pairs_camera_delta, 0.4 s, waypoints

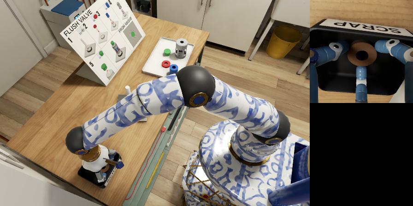R -194 237 736, 2 54 84, -75 56 -35, 45, tips 0 -30 146, 27 16 146, -26 15 147. Base. Camera 761, -3 -54 -84

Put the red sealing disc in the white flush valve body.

position x=+0 y=-12 z=-17 grip=+10 thumb thumb_x=+0 thumb_y=-6 thumb_z=+0 index index_x=+4 index_y=+2 index_z=+0 middle middle_x=-4 middle_y=+3 middle_z=+0 | base forward=+0 left=+0 turn_left=+0.0
